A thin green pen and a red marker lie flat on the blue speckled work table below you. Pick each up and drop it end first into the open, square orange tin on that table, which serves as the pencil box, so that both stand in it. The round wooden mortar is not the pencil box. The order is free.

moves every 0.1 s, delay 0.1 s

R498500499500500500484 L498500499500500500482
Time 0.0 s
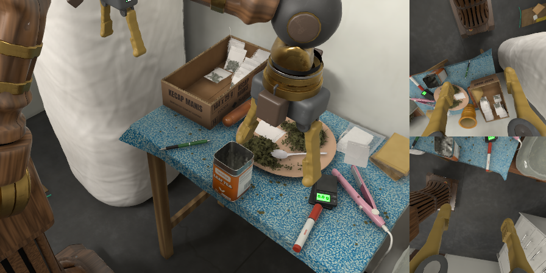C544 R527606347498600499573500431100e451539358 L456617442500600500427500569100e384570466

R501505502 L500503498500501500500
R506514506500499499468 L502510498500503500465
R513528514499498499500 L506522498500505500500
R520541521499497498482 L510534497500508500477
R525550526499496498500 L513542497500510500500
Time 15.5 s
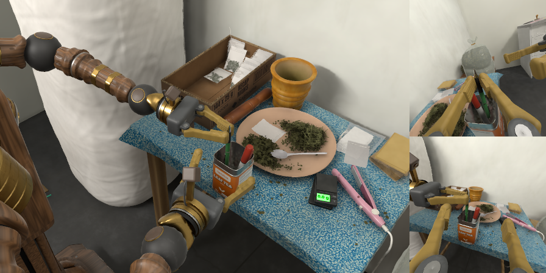C544 R512647381546510588587517453100e454625263 L515649403588504452452508413007e398637461

L496525500e491541473
L497513499e496526479
Le499514485
hold
hold
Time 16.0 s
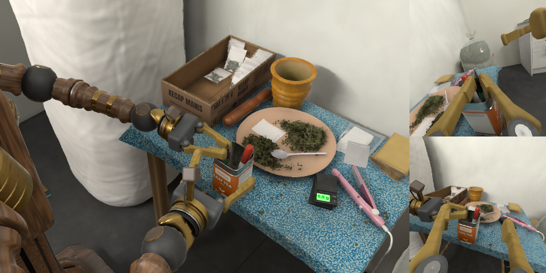C544 R512648381546510588587517453100e454625263 L515661404588503452452507413007e394652454

hold
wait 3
L498497500
hold
hold
L498496499
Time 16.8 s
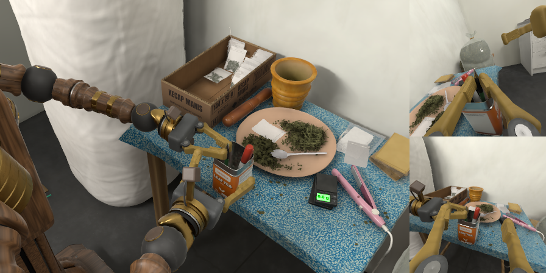C544 R512647381546509588587517453100e454625263 L515661405588503452452508413007e394652453

hold
hold
L498496499501500500520
hold
hold
hold
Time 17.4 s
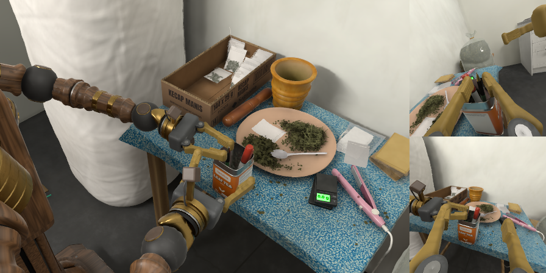C544 R512647381546509588587517453100e454625263 L515661405588504452452508413026e394652453

hold
hold
L494494500
L489490503
L481484507500499500524
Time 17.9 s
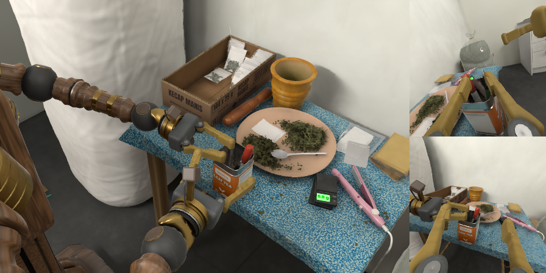C544 R512648381546509588587517453100e454625263 L515660405588504452452508413027e394652454

L472477511500500500500
L465473515500500500540
L460472518500500500532
L463474516500500500536
L470478512
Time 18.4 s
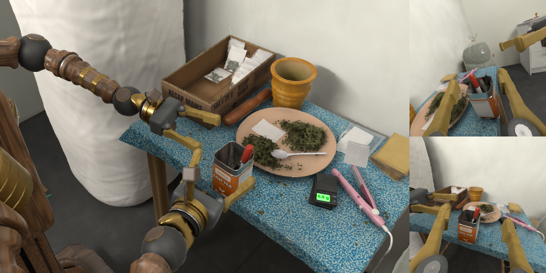C544 R512647381546509588587517453100e454625263 L503653412588504453453507412080e388640470

L479484507
hold
hold
hold
hold
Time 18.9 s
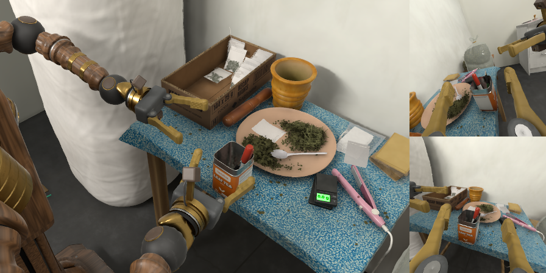C544 R512647381546509588587517453100e454625263 L496648415588504453453507412100e383632478

hold
hold
hold
hold
hold
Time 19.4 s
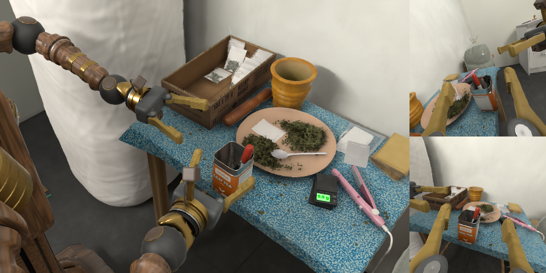C544 R512647381546509588587517453100e454625263 L496648415588504453453507412100e383632478

hold
hold
hold
hold
hold
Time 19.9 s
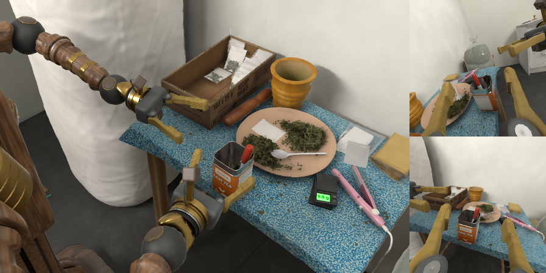C544 R512647381546509588587517453100e454625263 L496648415588504453453507412100e383632478

done
